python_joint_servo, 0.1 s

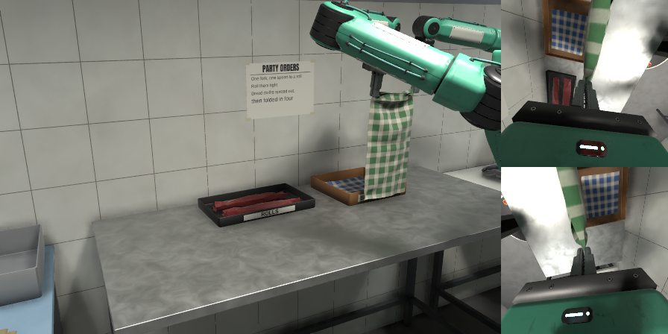R joints 106 28 -85 101 98 -98 -13, 562 -75 415, 15 -2 -99, 99 -6 15, 2. L joints 119 32 -102 102 106 -85 -26, 574 106 413, 16 -1 -99, -99 6 -16, 3. Torso joints 749. Base. Camera -490 1156 567, 85 -45 -27, -48 -88 -3
right.servo_j([1.855, 0.485, -1.476, 1.763, 1.716, -1.719, -0.221])
right.gripper.move(0.002)
left.servo_j([2.078, 0.551, -1.775, 1.776, 1.858, -1.486, -0.448])
left.gripper.move(0.003)
torso.move(0.749)
base.move(0.000, 0.000, 0.000)

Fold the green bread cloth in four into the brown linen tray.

right.servo_j([1.823, 0.477, -1.490, 1.757, 1.691, -1.696, -0.226])
right.gripper.move(0.004)
left.servo_j([2.056, 0.553, -1.801, 1.769, 1.852, -1.464, -0.464])
left.gripper.move(0.004)
